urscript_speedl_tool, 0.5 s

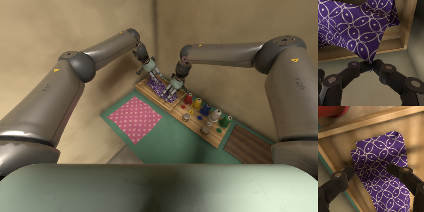R 112 571 508, -7 99 15, -79 4 -62, 46, tips 0 -33 145, 23 102 129, 0 30 147, -23 103 129. L -39 518 640, 29 91 31, -57 -10 81, 0, tips 0 10 143, 23 -78 145, 0 -4 144, -23 -78 145. Base. Head 0 56. Camera 1456, 0 83 56, 100 0 0

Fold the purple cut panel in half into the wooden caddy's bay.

speedl(in_tool([-0.022, 0.014, -0.025, 0.02, -0.38, -0.16]), a=5) # right
rq_move(161) # right
set_thumb([0.000, 0.000, 0.000]) # right
set_index([0.000, 0.000, 0.000]) # right
set_middle([0.000, 0.000, 0.000]) # right
set_ring([0.000, 0.000, 0.000]) # right
speedl(in_tool([-0.046, -0.001, -0.131, 0.01, -0.14, 0.21]), a=5) # left
rq_move(255) # left
set_thumb([0.000, 0.000, 0.000]) # left
set_index([0.000, 0.000, 0.000]) # left
set_middle([0.000, 0.000, 0.000]) # left
set_ring([0.000, 0.000, 0.000]) # left
set_base([0.000, 0.000, 0.000])
set_head([0.00, 0.00])
